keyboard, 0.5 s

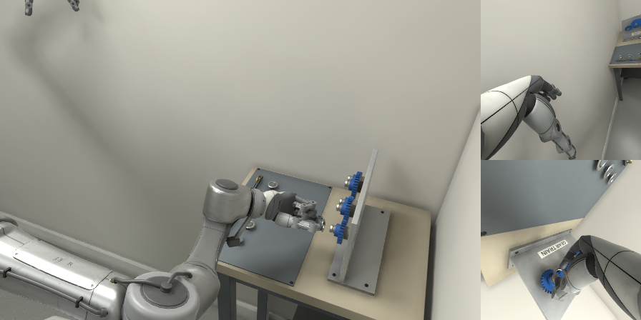R 182 642 645, 90 7 -43, 36 42 83, 11, tips 17 32 123, 18 69 124, 7 49 68, -11 47 60. L -526 307 1158, 0 100 0, -87 0 -50, 104, tips 9 10 133, 25 -112 135, 6 -113 135, -11 -113 131. Base. Camera 758, 0 58 81, 100 0 0

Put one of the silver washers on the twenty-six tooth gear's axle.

R> d12 s6 i4 e2 j8 x11
